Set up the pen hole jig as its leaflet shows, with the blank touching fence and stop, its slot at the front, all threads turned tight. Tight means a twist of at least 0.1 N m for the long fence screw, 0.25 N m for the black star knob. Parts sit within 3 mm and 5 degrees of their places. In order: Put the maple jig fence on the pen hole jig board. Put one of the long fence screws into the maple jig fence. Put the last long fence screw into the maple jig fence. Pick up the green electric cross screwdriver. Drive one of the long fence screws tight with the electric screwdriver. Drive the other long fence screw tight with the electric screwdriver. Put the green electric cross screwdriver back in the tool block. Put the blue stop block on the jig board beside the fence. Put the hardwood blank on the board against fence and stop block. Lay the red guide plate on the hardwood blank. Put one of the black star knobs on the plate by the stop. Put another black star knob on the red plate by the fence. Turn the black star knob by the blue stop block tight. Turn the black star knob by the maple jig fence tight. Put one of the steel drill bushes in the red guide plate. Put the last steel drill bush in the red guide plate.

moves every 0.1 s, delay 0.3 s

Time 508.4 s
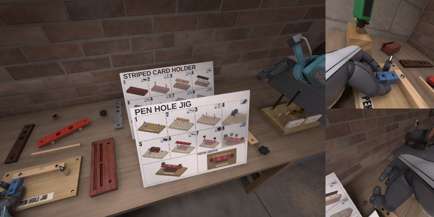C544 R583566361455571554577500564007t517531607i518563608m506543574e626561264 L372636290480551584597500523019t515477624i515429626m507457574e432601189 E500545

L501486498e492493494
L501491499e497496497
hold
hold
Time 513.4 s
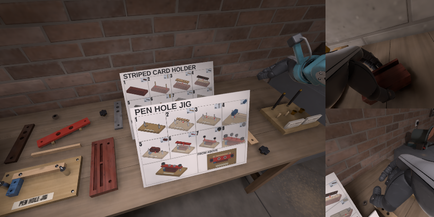C544 R583566361455571554577500564007t517531607i518563608m506543574e626561264 L318635313476594524572500569061t515491624i521416626m504415625e388589257 E500545

Lt500496500i500499500m500505500
L500500500t500492499i500504499m500502499
Lt501475496i500515498m500507498
Lt503460489i499526494m500513496
Lt504457487i499528493m500515496
Lt504456485i499530492m500518495
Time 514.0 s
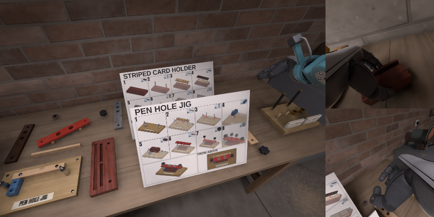C544 R583566361455571554577500564007t517531607i518563608m506543574e626561264 L318635313476594525572500569052t515487624i521420625m504420625e388589257 E500545

hold
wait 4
L500493500
L500485500500501500500
L503473499500504500500
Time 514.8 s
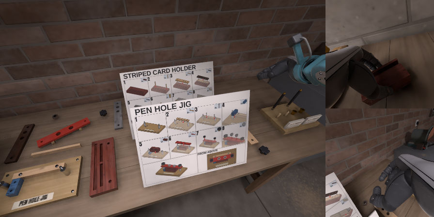C544 R583566361455571554577500564007t517531607i518563608m506543574e626561264 L318635313476594525572500569049t515485624i520421625m503420625e388589257 E500545

L507468498500508500500e490497481
L512475498500514500500
L514487498500518500500
L516494498500520499500
